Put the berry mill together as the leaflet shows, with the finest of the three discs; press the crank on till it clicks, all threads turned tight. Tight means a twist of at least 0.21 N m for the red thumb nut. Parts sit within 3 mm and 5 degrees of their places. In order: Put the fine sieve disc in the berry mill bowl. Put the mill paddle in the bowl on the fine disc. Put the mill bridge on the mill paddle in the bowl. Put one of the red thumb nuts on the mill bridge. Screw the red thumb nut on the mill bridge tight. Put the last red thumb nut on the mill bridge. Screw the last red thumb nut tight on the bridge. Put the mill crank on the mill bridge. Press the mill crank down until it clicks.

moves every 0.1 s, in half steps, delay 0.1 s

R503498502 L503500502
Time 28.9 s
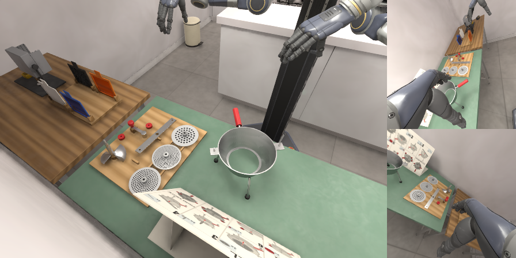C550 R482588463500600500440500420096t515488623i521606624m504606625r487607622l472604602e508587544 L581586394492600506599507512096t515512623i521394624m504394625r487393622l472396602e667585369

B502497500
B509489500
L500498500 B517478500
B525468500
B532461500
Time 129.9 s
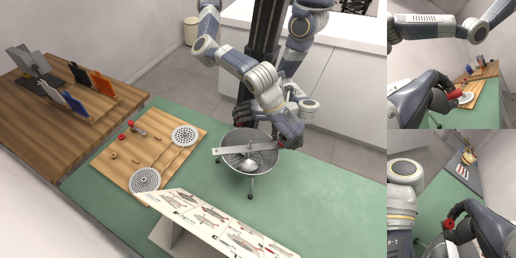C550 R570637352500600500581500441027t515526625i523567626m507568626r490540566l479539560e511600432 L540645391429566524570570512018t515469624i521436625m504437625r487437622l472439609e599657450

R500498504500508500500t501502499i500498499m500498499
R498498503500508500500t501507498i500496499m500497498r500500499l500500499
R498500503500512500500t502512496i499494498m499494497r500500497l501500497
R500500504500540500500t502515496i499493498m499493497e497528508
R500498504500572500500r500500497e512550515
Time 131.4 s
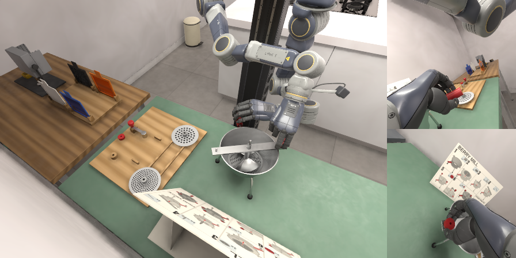C550 R570637352500600500450500414022t515528624i524565625m506565625r490541557l479540552e531601433 L540645391429566524570570512018t516469624i521436625m504436625r488437622l472439609e599657449

Rt502511497i499494498m500495498
R498498503500494500500t501505499i500498499m500498499
R500498504500486500500t500499500i500501500m500501500r500499500l500499501
R501498503500458500500t500498500i500502500m500502500
R501498503500422500500t499497500i500503500m500503500
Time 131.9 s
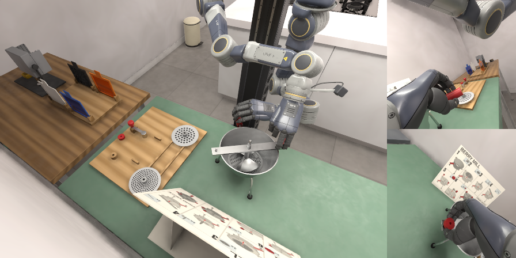C550 R570637352499600500458500409025t515527624i524567625m506567626r490541557l478540552e529602433 L540645391429566524570570512018t516469624i521436625m504436625r488437622l472439609e599657449

R498498503501404498500t499497500i500503500m500504500
R500498504501400498500m500503500e434522508
R500498504498402499500t500498500r500500501
R501500503498404499500r500500503l501499504
R501500503500410500500r500499504l501499503e494476491
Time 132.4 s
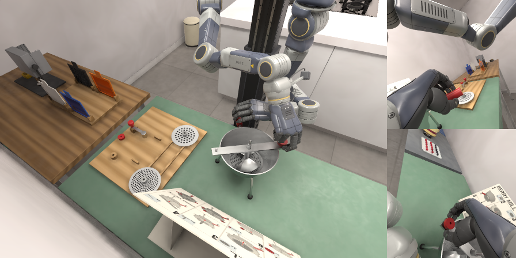C550 R570637352500600500552500414032t515523624i524570625m506571626r490541558l478539553e512608434 L540645391429566524570570512018t516469624i521436625m504436625r488438622l472439609e599657449

R501498503500420500500r500500507
R499496502498446499500l500500502
R501498503499476497500
R500498504r500500502l500500502
R500498504l500500502
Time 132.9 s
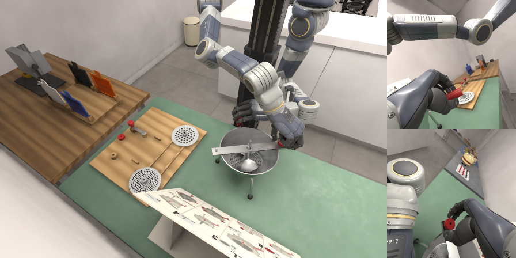C550 R570637352501600500582499442032t515523624i524570625m506571626r490540565l479539557e514603432 L540645391429566524570570512018t516469624i521436625m504436625r488438622l472439609e599657449

Rt500502500i500498500m500498500l500500503
R498500503499502502500t500505500i500495500m500494500
R499500502499506502500
R501498503500508500500t500505500i500495500m500494500
R500498504500508500500t501500500m500500499
